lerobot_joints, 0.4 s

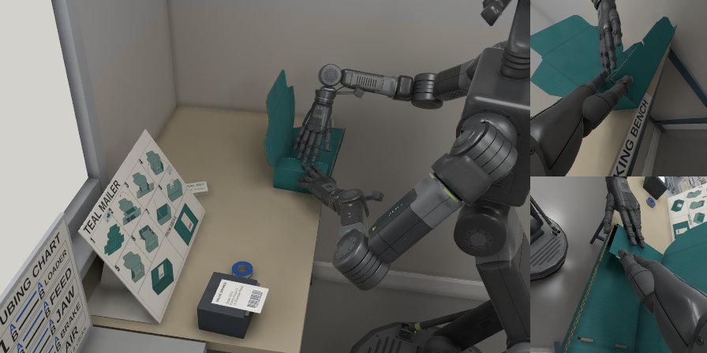R joints 41 34 -34 76 74 -88 -68, 481 -239 892, 0 -14 -99, 3 99 -14, 29, tips 55 104 74, 27 141 100, 4 154 102, -18 145 98, -40 122 85. L joints 37 28 -85 98 -28 -36 74, 423 -45 828, 43 -27 -86, -63 59 -50, 50, tips 70 -88 85, 32 -148 90, 6 -157 97, -13 -114 119, -32 -103 103. Torso joints 386. Base. Camera 18 1269 1901, 32 -74 -59, -92 -40 1
{"right_j1.pos": 40.8, "right_j2.pos": 34.3, "right_j3.pos": -34.0, "right_j4.pos": 76.4, "right_j5.pos": 73.7, "right_j6.pos": -87.8, "right_j7.pos": -68.1, "right_grip.pos": 30, "right_thumb_x.pos": 55.1, "right_thumb_y.pos": 103.8, "right_thumb_z.pos": 74.5, "right_index_x.pos": 26.6, "right_index_y.pos": 141.2, "right_index_z.pos": 100.0, "right_middle_x.pos": 3.9, "right_middle_y.pos": 154.1, "right_middle_z.pos": 101.6, "right_ring_x.pos": -17.9, "right_ring_y.pos": 144.5, "right_ring_z.pos": 97.5, "right_little_x.pos": -39.6, "right_little_y.pos": 122.3, "right_little_z.pos": 85.0, "left_j1.pos": 36.8, "left_j2.pos": 27.5, "left_j3.pos": -85.4, "left_j4.pos": 97.7, "left_j5.pos": -28.3, "left_j6.pos": -35.6, "left_j7.pos": 74.5, "left_grip.pos": 52, "left_thumb_x.pos": 69.8, "left_thumb_y.pos": -88.4, "left_thumb_z.pos": 85.3, "left_index_x.pos": 31.9, "left_index_y.pos": -148.5, "left_index_z.pos": 90.1, "left_middle_x.pos": 5.9, "left_middle_y.pos": -157.4, "left_middle_z.pos": 97.2, "left_ring_x.pos": -13.2, "left_ring_y.pos": -114.0, "left_ring_z.pos": 118.7, "left_little_x.pos": -31.9, "left_little_y.pos": -103.2, "left_little_z.pos": 102.8, "t1.pos": 386.4, "forward.pos": 0.0, "left.pos": 0.0, "turn_left.pos": 0.0}

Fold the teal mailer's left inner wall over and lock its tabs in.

{"right_j1.pos": 38.9, "right_j2.pos": 32.1, "right_j3.pos": -35.4, "right_j4.pos": 73.9, "right_j5.pos": 71.6, "right_j6.pos": -84.2, "right_j7.pos": -69.6, "right_grip.pos": 31, "right_thumb_x.pos": 55.9, "right_thumb_y.pos": 104.2, "right_thumb_z.pos": 74.0, "right_index_x.pos": 26.7, "right_index_y.pos": 144.0, "right_index_z.pos": 96.6, "right_middle_x.pos": 5.0, "right_middle_y.pos": 153.3, "right_middle_z.pos": 102.3, "right_ring_x.pos": -17.7, "right_ring_y.pos": 143.7, "right_ring_z.pos": 98.1, "right_little_x.pos": -39.5, "right_little_y.pos": 122.4, "right_little_z.pos": 85.0, "left_j1.pos": 38.0, "left_j2.pos": 27.0, "left_j3.pos": -86.9, "left_j4.pos": 96.9, "left_j5.pos": -25.3, "left_j6.pos": -36.3, "left_j7.pos": 72.9, "left_grip.pos": 48, "left_thumb_x.pos": 69.3, "left_thumb_y.pos": -88.5, "left_thumb_z.pos": 85.3, "left_index_x.pos": 34.3, "left_index_y.pos": -144.8, "left_index_z.pos": 95.4, "left_middle_x.pos": 5.6, "left_middle_y.pos": -155.3, "left_middle_z.pos": 100.3, "left_ring_x.pos": -12.2, "left_ring_y.pos": -114.7, "left_ring_z.pos": 118.9, "left_little_x.pos": -31.8, "left_little_y.pos": -103.4, "left_little_z.pos": 102.8, "t1.pos": 386.1, "forward.pos": -0.1, "left.pos": 0.0, "turn_left.pos": 0.0}
